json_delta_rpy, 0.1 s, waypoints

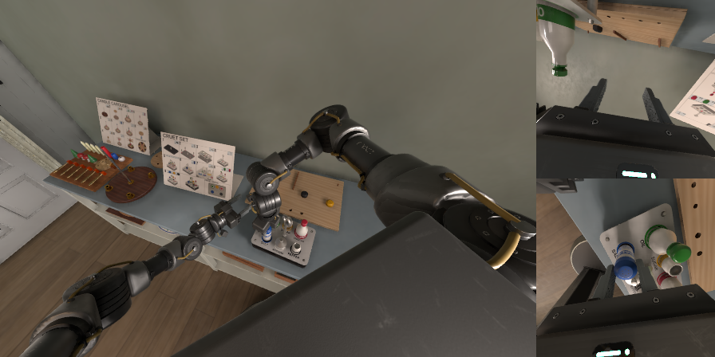R 398 -169 144, 1 -1 -100, 51 -86 1, 36. L 554 -137 145, 35 -93 -14, 94 35 0, 64. Base. Camera 119 -35 815, 58 -29 -76, -45 -89 0

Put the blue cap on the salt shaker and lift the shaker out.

{"right": {"position": {"x": 2.3, "y": 0.1, "z": 24.7}, "rotation": {"roll": -0.1, "pitch": 0.2, "yaw": 0.0}, "grip": 0.00}, "left": {"position": {"x": 0.7, "y": 0.0, "z": -0.4}}}
